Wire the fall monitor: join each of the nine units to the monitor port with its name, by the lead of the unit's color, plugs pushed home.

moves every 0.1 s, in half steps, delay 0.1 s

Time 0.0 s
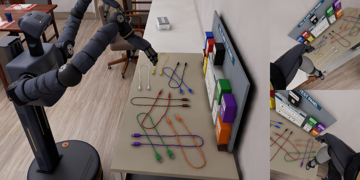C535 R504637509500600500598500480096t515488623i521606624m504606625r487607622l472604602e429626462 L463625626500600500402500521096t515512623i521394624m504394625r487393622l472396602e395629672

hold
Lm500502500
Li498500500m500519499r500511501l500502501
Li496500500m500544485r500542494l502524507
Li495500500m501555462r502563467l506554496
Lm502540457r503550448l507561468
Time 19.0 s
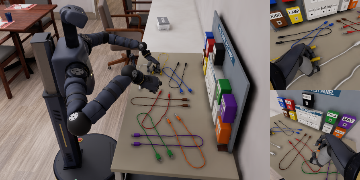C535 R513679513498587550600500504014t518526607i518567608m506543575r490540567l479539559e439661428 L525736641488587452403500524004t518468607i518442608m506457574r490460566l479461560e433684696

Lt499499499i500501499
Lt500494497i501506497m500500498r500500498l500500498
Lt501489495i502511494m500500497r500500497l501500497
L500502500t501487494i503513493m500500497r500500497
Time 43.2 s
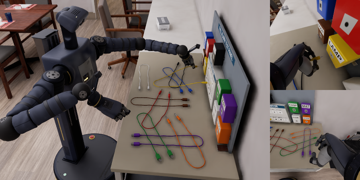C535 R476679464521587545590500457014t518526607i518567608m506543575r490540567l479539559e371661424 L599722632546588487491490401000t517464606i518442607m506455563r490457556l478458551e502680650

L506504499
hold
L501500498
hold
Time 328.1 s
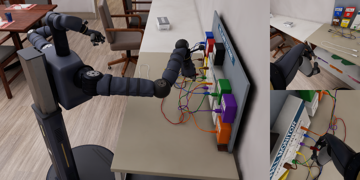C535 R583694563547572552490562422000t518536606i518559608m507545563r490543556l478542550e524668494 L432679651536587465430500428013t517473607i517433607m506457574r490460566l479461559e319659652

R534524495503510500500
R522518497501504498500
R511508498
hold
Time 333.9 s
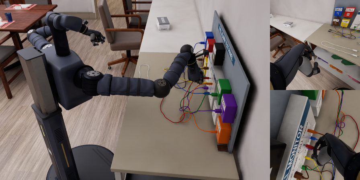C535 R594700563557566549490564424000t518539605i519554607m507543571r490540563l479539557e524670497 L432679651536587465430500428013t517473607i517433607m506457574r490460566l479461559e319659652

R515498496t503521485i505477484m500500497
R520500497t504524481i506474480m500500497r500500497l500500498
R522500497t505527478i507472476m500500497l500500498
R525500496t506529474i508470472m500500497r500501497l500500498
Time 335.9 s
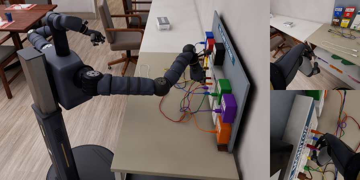C535 R597699563557566549490564424006t518532607i518563607m506543572r490541562l478539556e525669500 L433679651536587465430500428013t517473607i517433607m506457574r490460566l479461559e320659652

Rt500500499i500500501m500501502
R497498498r500500502l501500502
R480486490i500499500r500500502
R462472481m500500501
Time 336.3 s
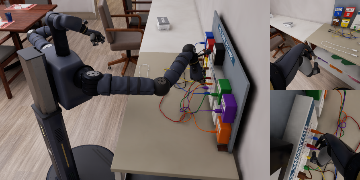C535 R597699563557566549490564424010t518529607i518565608m506544574r490541564l479539558e525669500 L432679651536587465430500428013t517473607i517433607m506457574r490460566l479461559e319659652

R446454469r500499501l500500501
R439442465t500497500i500503500 L500498497
R450430473
R469430484
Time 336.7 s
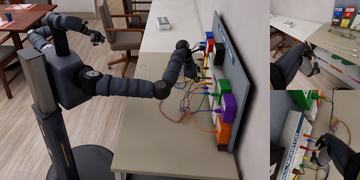C535 R585688557557566549490564424012t517528607i517566608m506544575r490540566l478539559e524667490 L432679650536587465430500428013t517473607i517433607m506457574r490460566l479461559e319659652

R486454495
R497484498
hold
hold
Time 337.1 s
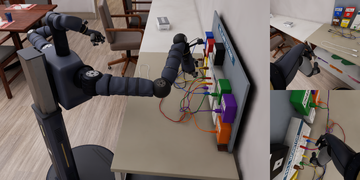C535 R582680556557566549490564424014t518527607i517568608m506544575r490540566l478539559e524664489 L432679651536587465430500428013t517473607i517433607m506457574r490460566l479461559e319659652

L500500500 B500500503
B500500511
B500500524
R498500503 B500500536
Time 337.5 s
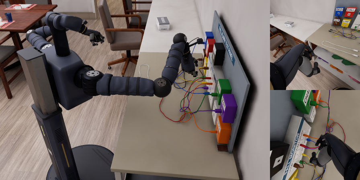C535 R582681559556566550491564424014t518527607i517568608m506544575r490540566l478539559e525664490 L430679651536587466432500427013t517473607i517433607m506457574r490460566l479461559e318659651

L496500502 B500500547
R498500503 B500500556
L497500500 B500500564
R499500502 B500500570
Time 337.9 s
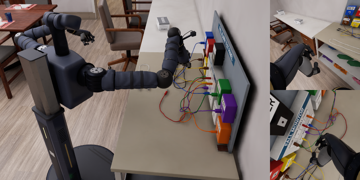C535 R576681588548566558503564424014t518527607i517568608m506544575r490540566l478539559e529664509 L411679656541587472443500418013t517473607i517433607m506457574r490460566l479461559e302659640

R499498502 B500500574
R499498502 B500500577
L498500499 B500500577
B500500576
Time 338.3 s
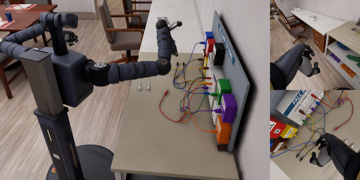C535 R558681628533566567520564426014t518527607i517568608m506544575r490540566l478539559e530664540 L383679657547587482463500407013t517473607i517433607m506457574r490460566l479461559e281659618

B500500572
B500500566
B500500558
R501500498 B500500550
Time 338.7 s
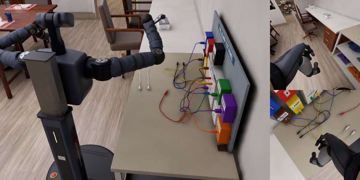C535 R534680661519566572535564432014t518527607i517568608m506544575r490540566l478539559e525664570 L356679652549587492484500401013t517473607i517433607m506457574r490460566l479461559e264659591

B500500540
R504500498 L503500500 B500500528
B500500516
R505500496 L504500501 B501500505
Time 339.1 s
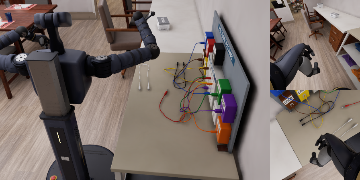C535 R519680675511566574542564436014t518527607i517568608m506544575r490540566l478539559e520664586 L343679648550587497495500400013t517473607i517433607m506457574r490460566l479461559e258659575

B506500500
B514500499
B523500499
L500502507 B531500499
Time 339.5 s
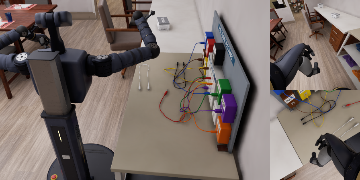C535 R520680679510566574543565437014t518527607i517568608m506544575r490540566l478539559e520664589 L344679651550587498495500400013t517473607i517433607m506457574r490460566l479461559e258659577

B538500500
B545500500
B551500500
B557500499
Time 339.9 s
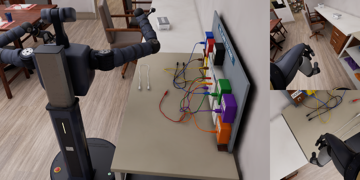C535 R522680696510566574543564437014t518527607i517568608m506544575r490540566l478539559e522664605 L346679669550587498495500400013t517473607i517433607m506457574r490460566l479461559e260659593

B562500499
B565500499
B568500500
B570500500
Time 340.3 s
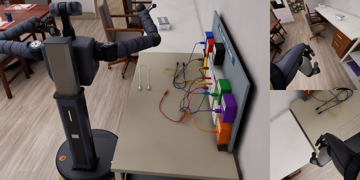C535 R526680723511566574542564436014t518527607i517568608m506544575r490540566l478539559e525664631 L350679696550587497495500400013t517473607i517433607m506457574r490460566l479461559e264659619

B571500500
B570500499
B569500499
B567500499
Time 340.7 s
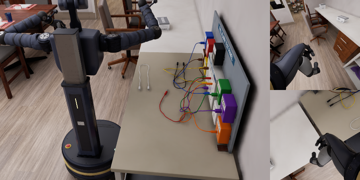C535 R530681754511566574542564436014t518527607i517568608m506544575r490540566l478539559e529664661 L354679727550587497495500400013t517473607i517433607m506457574r490460566l479461559e267659650

B564500500
B560500500
B555500500
B549500499
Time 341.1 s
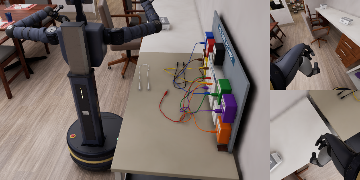C535 R533681781511566574542564436014t518527607i517568608m506544575r490540566l478539559e533664689 L358679754550587497494500400013t517473607i517433607m506457574r490460566l479461559e271659678

B542500499
B535500500
B527500500
B519500500
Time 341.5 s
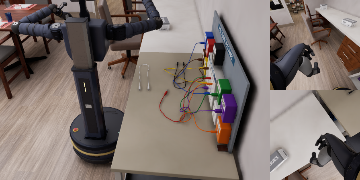C535 R536681798511567574542564436014t518527607i517568608m506544575r490540566l478539559e535664708 L360679772550587497494500400013t517473607i517433607m506457574r490460566l479461559e274659697

B511500500
B504500498
B500500492
B499500481
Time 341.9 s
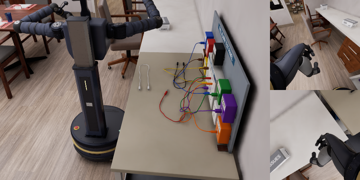C535 R537681802511566574542564436014t518527607i517568608m506544575r490540566l478539559e536664713 L361679776550587497494500400013t517473607i517433607m506457574r490460566l479461559e275659703

R501500498 B500500468
R504502498 L504500501 B500500457
B500500447
B500500439
